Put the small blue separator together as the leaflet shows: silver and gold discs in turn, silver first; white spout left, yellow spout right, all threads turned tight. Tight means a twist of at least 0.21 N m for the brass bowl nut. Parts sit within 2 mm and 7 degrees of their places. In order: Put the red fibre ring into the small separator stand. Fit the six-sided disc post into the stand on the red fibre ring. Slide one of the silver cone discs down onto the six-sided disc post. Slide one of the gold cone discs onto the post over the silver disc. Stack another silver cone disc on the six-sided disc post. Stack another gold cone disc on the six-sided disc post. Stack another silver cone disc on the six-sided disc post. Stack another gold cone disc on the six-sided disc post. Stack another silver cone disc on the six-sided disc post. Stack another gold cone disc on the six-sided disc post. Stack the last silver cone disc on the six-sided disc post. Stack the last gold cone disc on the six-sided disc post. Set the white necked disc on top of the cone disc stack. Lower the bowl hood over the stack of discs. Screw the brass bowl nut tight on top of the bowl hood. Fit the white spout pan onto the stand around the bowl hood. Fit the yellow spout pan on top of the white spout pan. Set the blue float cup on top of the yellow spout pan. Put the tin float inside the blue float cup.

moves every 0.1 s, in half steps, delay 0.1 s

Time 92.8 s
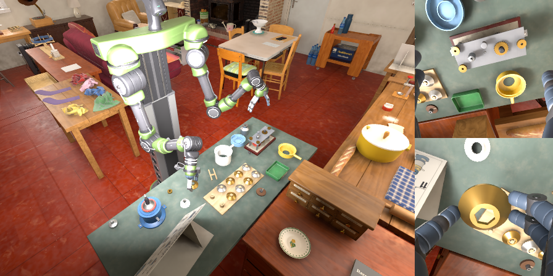C542 R470732421501600500520500598051t500466645i512534646m488534647e409713482 L579705556500600500591500541126t500575645i512426647m488426647e503710560

R385428463500532500500
R382434463501532501500
R379440460500530503500
R376448460500530503500
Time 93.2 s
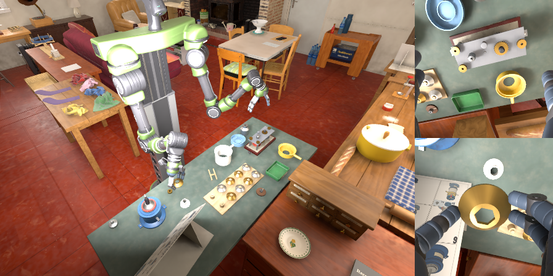C542 R451720415501600500538499593051t500466645i512534646m488534647e407713481 L579705556500600500591500541126t500575645i512426647m488426647e503710560

R374458458500530503500
R371476458499534501500
R372500459499536501500
R389540465499538501500
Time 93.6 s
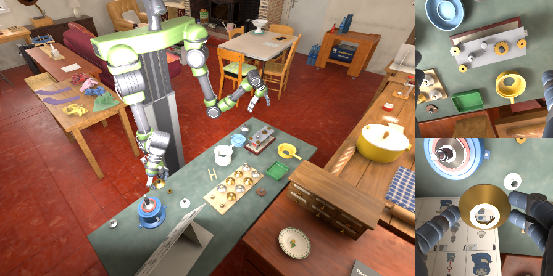C542 R431712408501600500554499584051t500466645i512534646m488534647e406713478 L579705556500600500591500541126t500575645i512426647m488426647e503710560

R412576473500536503500
R445602482500528503500
R470608490499520501500
R489596497
